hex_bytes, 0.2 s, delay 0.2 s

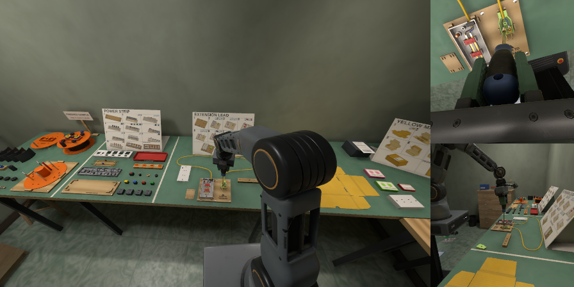R 42 551 461, 3 99 15, 98 0 -19, 31. Base. Camera 745, 0 65 76, 100 0 0

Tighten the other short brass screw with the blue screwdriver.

7FC7F9801719802DA9C46800800800
